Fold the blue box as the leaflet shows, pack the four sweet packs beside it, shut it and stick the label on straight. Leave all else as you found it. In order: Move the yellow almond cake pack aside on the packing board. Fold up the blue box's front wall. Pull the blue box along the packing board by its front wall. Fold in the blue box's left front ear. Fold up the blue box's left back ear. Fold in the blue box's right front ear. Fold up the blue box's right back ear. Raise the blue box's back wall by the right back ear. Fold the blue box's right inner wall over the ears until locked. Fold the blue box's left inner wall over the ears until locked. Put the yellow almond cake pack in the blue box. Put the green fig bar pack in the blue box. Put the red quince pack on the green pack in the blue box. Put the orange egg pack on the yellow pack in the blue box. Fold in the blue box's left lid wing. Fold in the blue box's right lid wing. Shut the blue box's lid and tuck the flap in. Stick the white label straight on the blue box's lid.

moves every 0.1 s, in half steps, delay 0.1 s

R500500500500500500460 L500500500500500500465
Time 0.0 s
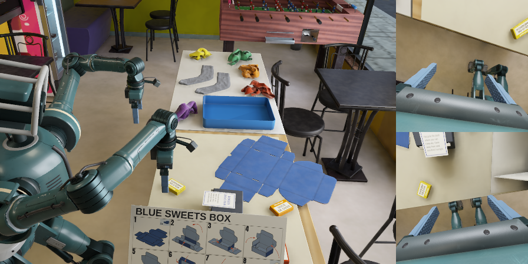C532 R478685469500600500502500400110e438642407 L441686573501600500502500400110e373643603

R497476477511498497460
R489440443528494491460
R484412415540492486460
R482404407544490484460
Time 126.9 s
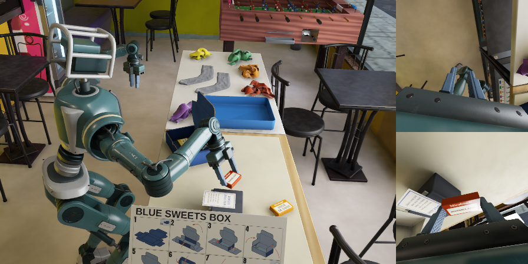C532 R533713506538588472559500581075e472674457 L418709691497600495585500447026e348678693

R442506603501524503500e561464571
R441504604501524503500
R441504604502526501500
R441504604502526501500e550456602
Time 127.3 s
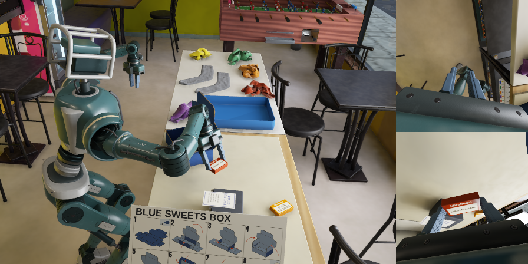C532 R521713527533588466572500569075e485666471 L418709691497600495585500447026e348678693

R442504603502526501500e538436611
R442502603500526500500e525426618
R442502603500526500500e512428624
R442504603502526501500e503442624
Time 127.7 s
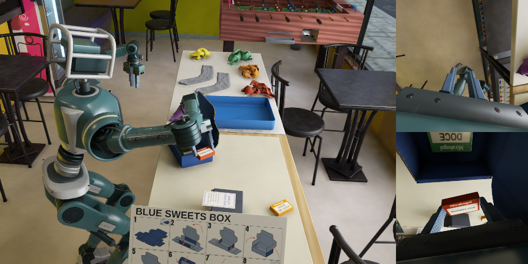C532 R508714552525588459585500553075e494651501 L418709691497600495585500447026e348678693

R442502603502526501500e494454623
R444502595502524501500e487464617
R463502562500516500500e487476575
R486500524
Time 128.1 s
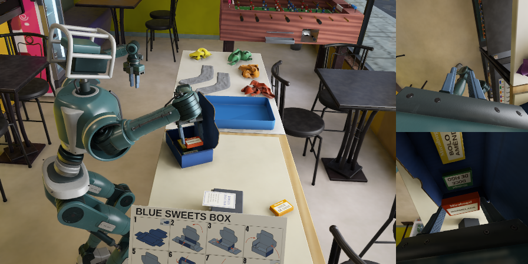C532 R498714570518588456592500538075e492643523 L418709691497600495585500447026e348678693

hold
R501500498
hold
hold
R503544499
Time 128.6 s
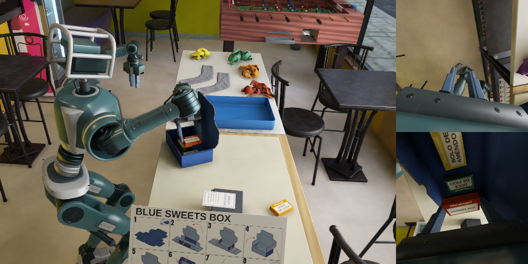C532 R497714570518588456593500538075e492643523 L418709691497600495585500447026e348678693

R504584498
R504586498
R503558499
R500530500
